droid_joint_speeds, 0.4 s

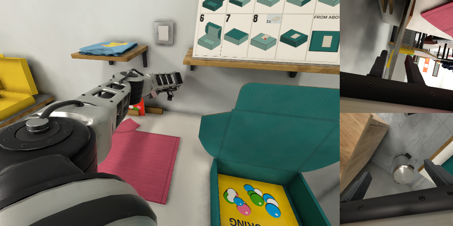R joints 67 71 -64 134 -93 98 -118, 312 -255 928, 0 0 -100, 0 100 0, 110. L joints 76 54 -92 38 -141 101 -66, 388 695 918, -53 70 -47, -79 -61 -2, 38. Torso joints 380. Base. Head 52 35. Camera 94 69 1271, 50 65 -57, 79 -62 0

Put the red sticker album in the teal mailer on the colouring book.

[0.00, 0.00, 0.00, 0.00, 0.00, 0.00, 0.00, 0.00, 0.00, -0.05, 0.00, -0.10, 0.01, -0.01, -0.04, 0.71, 0.000, 0.000, 0.000, 0.000, 0.00, 0.00]
